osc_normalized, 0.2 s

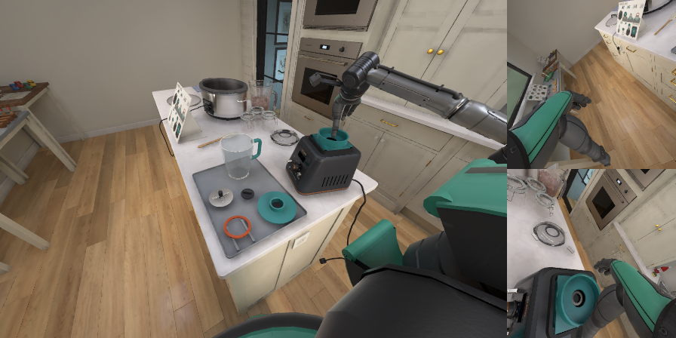R 420 -577 258, -5 -4 -100, 62 -78 0, 96, tips 15 -21 118, 21 115 119, 4 115 120, -13 116 116, -28 112 97. L 410 406 375, 0 0 -100, -100 0 0, 96, tips 15 12 123, 21 -106 124, 4 -106 125, -13 -107 122, -28 -104 102. Base. Head -30 40. Camera 81 -43 537, 65 -38 -65, -50 -87 1

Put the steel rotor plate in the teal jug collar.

[0.000, 0.000, 0.038, 0.000, 0.000, 0.000, -1.00, 0.000, 0.000, 0.000, 0.000, 0.000, 0.000, 0.000, 0.000, 0.000, 0.000, 0.000, 0.000, 0.000, 0.000, 0.000, 0.000, 0.000, 0.000, 0.000, 0.000, 0.000, -1.00, 0.000, 0.000, 0.000, 0.000, 0.000, 0.000, 0.000, 0.000, 0.000, 0.000, 0.000, 0.000, 0.000, 0.000, 0.000, 0.000, 0.000, 0.000, 0.000, 0.000]
